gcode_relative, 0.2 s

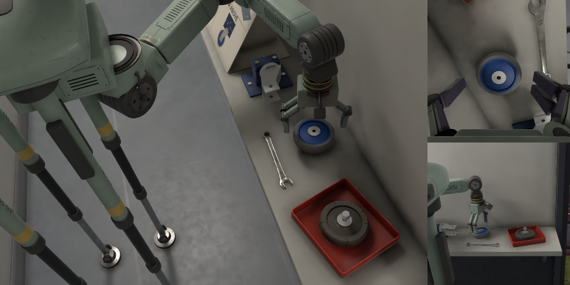R 632 -157 52, 0 0 -100, -94 34 0, 120. Camera 333 -761 863, 5 62 -78, 96 -25 -13

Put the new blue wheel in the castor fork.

G91 G1 X0.0 Y0.1 Z-14.7
